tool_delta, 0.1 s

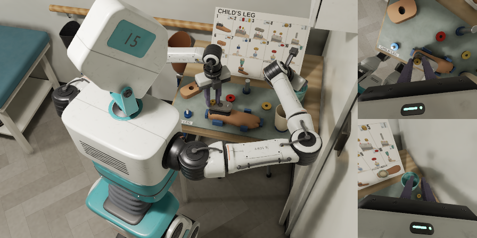R 398 1081 977, 55 70 45, 64 0 -77, 26. L 56 1167 965, 0 100 0, 94 0 35, 32. Base. Camera 1285, -6 80 60, 100 7 0

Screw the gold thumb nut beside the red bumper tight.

L500500500500500500487 B500500500
